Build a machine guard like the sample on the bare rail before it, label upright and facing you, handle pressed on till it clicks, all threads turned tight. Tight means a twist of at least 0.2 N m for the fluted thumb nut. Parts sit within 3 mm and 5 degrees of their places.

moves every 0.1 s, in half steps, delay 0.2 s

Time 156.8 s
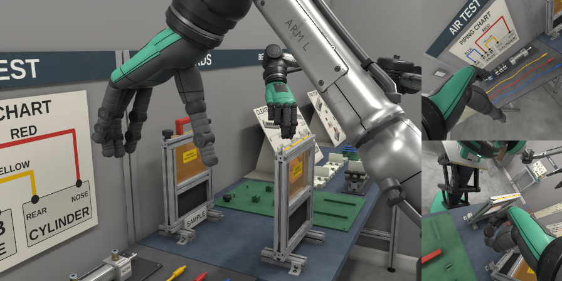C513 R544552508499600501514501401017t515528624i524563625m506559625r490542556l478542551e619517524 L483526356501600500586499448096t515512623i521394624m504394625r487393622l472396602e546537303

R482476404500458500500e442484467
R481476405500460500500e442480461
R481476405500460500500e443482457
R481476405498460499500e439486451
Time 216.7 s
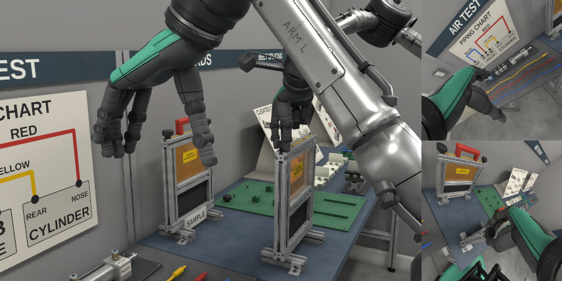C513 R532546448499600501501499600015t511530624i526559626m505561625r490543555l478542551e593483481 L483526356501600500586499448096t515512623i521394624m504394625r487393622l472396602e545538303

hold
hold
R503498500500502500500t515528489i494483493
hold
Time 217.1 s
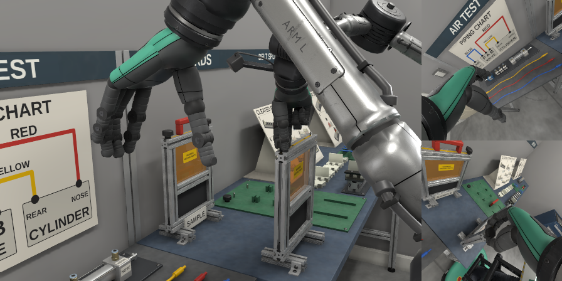C513 R532546448500600500519500598015t511530624i526559626m505561625r490543555l478542551e589486479 L482526356501600500586499448096t515512623i521394624m504394625r487393622l472396602e545538303

R503498500498504499500
R504498498498518499500e490516500
R504498498500532500500t515529489i497482493
R503498500500542500500e489504478
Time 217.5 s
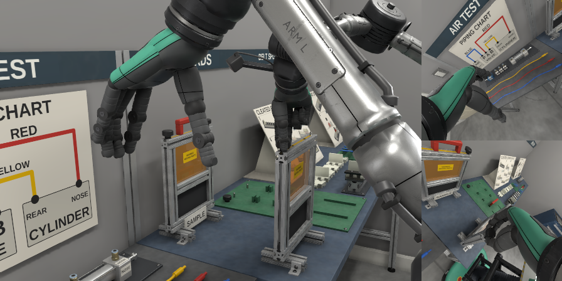C513 R532546448500600500520500598016t512529624i523560626m505561625r490543555l478542551e589487479 L483526356501600500586499448096t515512623i521394624m504394625r487393622l472396602e545538303

R501498498500542500500e497490472
R504498498499528502500
R504498498
R503498500498504499500
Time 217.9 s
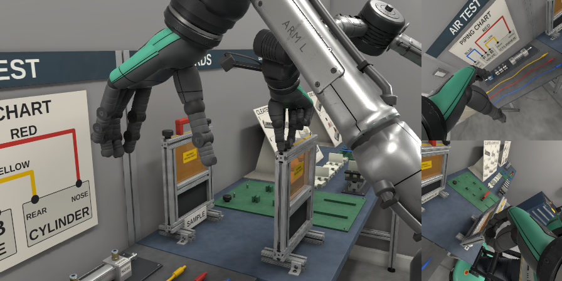C513 R532546448500600501545499589016t513529624i524560626m505562625r490543555l478542551e587488476 L482526356501600500586499448096t515512623i521394624m504394625r487393622l472396602e545538303

hold
R504498498
R504498498499510502500t515529488e502496494
R504498498499522502500e500494484
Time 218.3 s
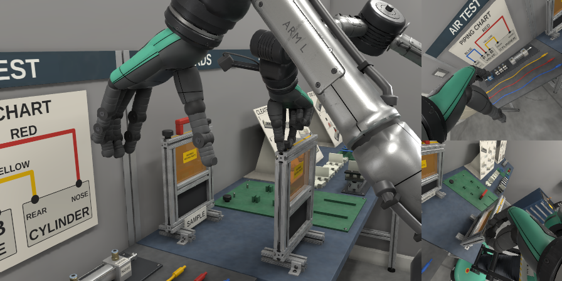C513 R532546448500600501547500588016t513529624i524559626m505562625r490543555l478542551e587488475 L483526357501600500586499448096t515512623i521394624m504394625r487393622l472396602e545538303

R504498498500534500500e498494478
R504498498500540500500e497494475
R503498497500532500500
R504498498497518500500
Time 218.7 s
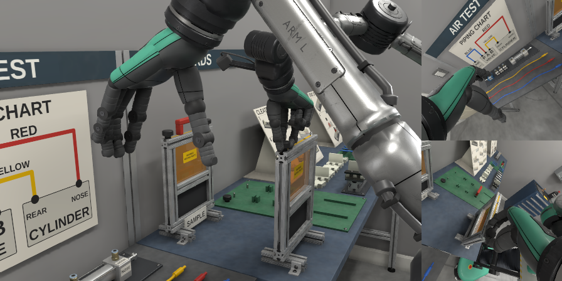C513 R532546448500600501560500580016t513529624i524559626m505562625r490543555l478542551e587487472 L483526357501600500586499448096t515512623i521394624m504394625r487393622l472396602e545538303

Rt505526490i497485494m501483492
R501496498t491512495i499490496m501491496
R498498496500500500500t491511496i499489496m500492497
R498498496t491512495i498488495m499491496
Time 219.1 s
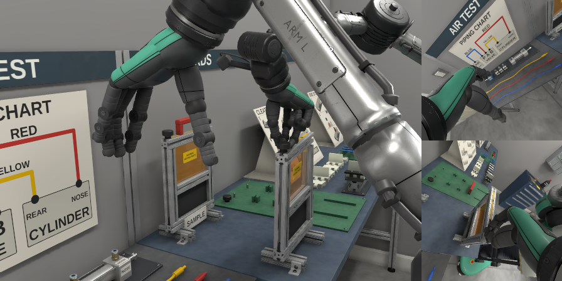C513 R533546449500600500569500573000t528546619i522553624m506555623r490543555l478542551e586487471 L483526357501600500586499448096t515512623i521394624m504394625r487393622l472396602e545538304

Rt495512495i498488495
Rt494503499i500495498m500497498r500499502l500499501
R500496497t491487504i501509501m501509501r500498507l501499503
Rt490475505i501519501m501517502l501497506e502494494
Rt489473505m501518502r500498507l501498507
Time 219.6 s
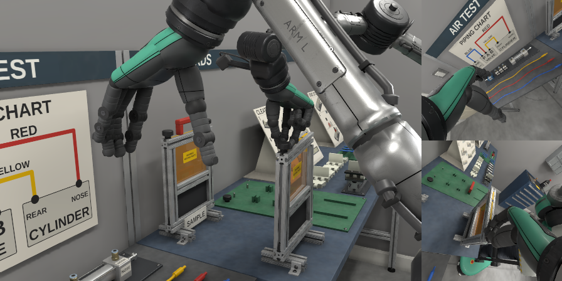C513 R533546449500600500569500572000t527546620i523554625m505555624r490543556l478542551e586487470 L483526357501600500586499448096t515512623i521394624m504394625r487393622l472396602e545538303

Rt487472503i500511500m500510501r500499505
Rt487479501m500503500r500499503
Rt492491500i500502500l500500501
R500500500t501503500i500501500
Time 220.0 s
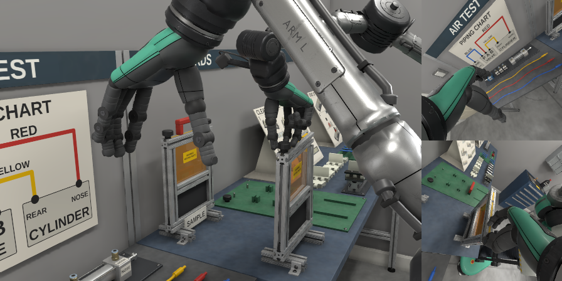C513 R532545449500600500569500572037t518521625i524572626m506573626r490540565l479539558e587486470 L483526357501600500586499448096t515512623i521394624m504394625r487393622l472396602e545538303

Rt504507500
Rt504507500
hold
hold
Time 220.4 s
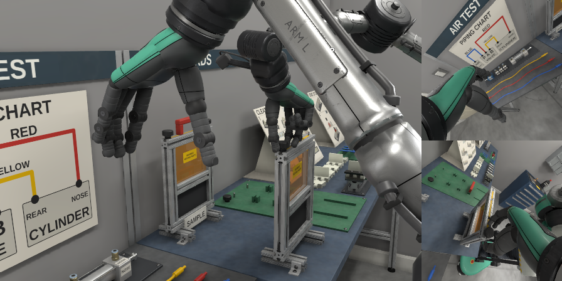C513 R532545448500600500569500573042t513516625i524573626m506573626r490540566l479539559e587486470 L483526356501600500586499448096t515512623i521394624m504394625r487393622l472396602e545538303

hold
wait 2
R502482501t500495500i500505500m500505500e507484488
R502464501e515472478
R499454504502490501500t500496500e519468479
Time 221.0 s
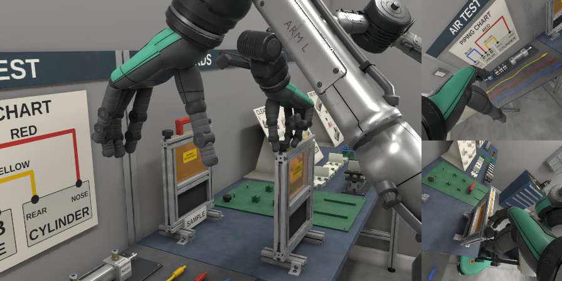C513 R532545448500600500568500573039t515520625i524574626m506573626r490540566l479539559e587486470 L483526356501600500586499448096t515512623i521394624m504394625r487393622l472396602e545538303

R497462513500480500500e518478497
R492488539500468500500e513492528
R486514563500462500500e507512562
R482532577500460500500e507518572
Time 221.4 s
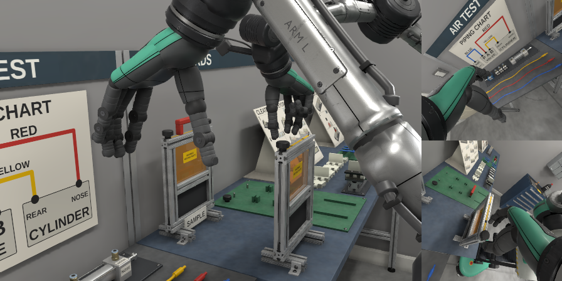C513 R532538449500600500564500577048t515515625i524578626m506578626r490540566l479539559e590481467 L483526356501600500586499448096t515512623i521394624m504394625r487393622l472396602e545538303

R480534579500460500500e515510561
R482534577502458501500e520502552
R482532573502458501500e524502550
R481532575502458501500e523510557
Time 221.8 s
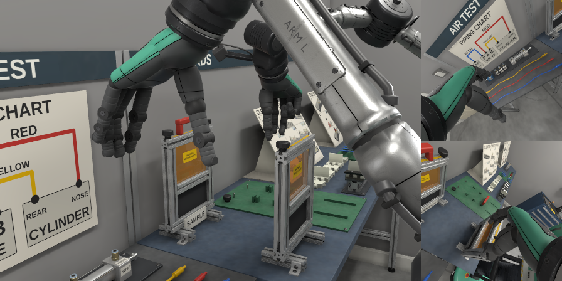C513 R529543463500600499541501591048t515515625i524578626m506578626r490540566l479539559e592483479 L483526357501600500586499448096t515512623i521394624m504394625r487393622l472396602e545538303

R482534577502458501500e524516560
R480536579500458500500
R482536577500458500500
R480534576502458501500
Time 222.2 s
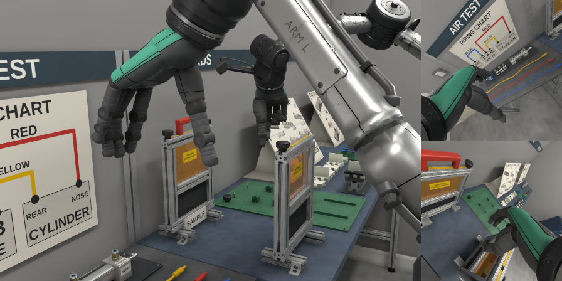C513 R525549478499600500513500599048t515515625i524578626m506578626r490540566l479539559e596485490 L483526356501600500586499448096t515512623i521394624m504394625r487393622l472396602e545538303

R481534575502460501500
R480534576500460500500
R482534577500458500500
R480536579500458500500e532524543
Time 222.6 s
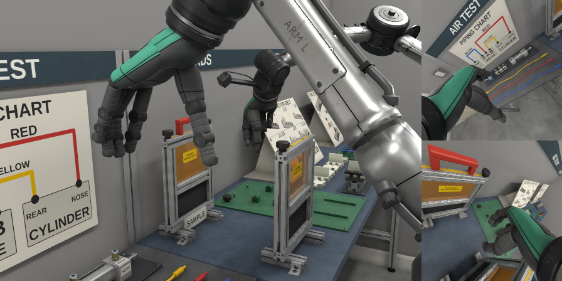C513 R521557493500600500483500599048t515515625i524578626m506578626r490540566l479539559e602489501 L483526356501600500586499448096t515512623i521394624m504394625r487393622l472396602e545538303

R480536579502458501500e531522538
R480534579502458501500
R480534576500458500500e527544542
R479534578499460502500e526556544
